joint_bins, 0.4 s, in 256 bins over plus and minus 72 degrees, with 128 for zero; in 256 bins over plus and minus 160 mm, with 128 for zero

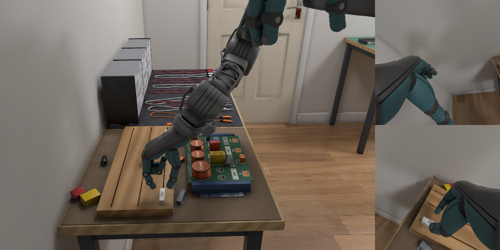R joints 15 11 -46 90 -16 -74 76, 512 -54 65, 7 11 -99, 91 -41 2, 12, tips 15 27 124, 15 65 126, 7 43 74, -10 40 66. L joints 49 60 -30 135 58 -100 53, 449 242 459, 0 0 -100, -100 0 0, 96, tips 15 12 123, 21 -106 124, 4 -106 125, -12 -107 122. Torso joints 483. Base. Camera 702 497 514, -38 -81 -45, -90 43 -1

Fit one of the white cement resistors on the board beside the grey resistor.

128 128 128 126 127 130 130 32 128 128 128 128 128 128 128 128 128 128 128 128 128 128 128 128 128 128 128 255 128 128 128 128 128 128 128 128 128 128 128 128 129 128 128 128
